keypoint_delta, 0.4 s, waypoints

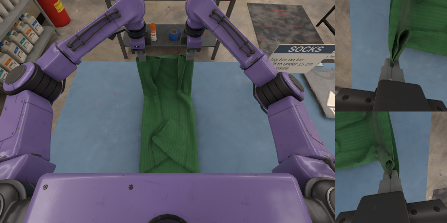R 93 449 492, -1 99 10, -2 -10 99, 4. L -106 449 484, 0 100 10, 2 10 -99, 5. Base. Head 0 63. Camera 1534, 0 89 45, 100 0 0

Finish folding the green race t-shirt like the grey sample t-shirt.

R500500499500500505500500496 L500500500500499505500500495 B396500501
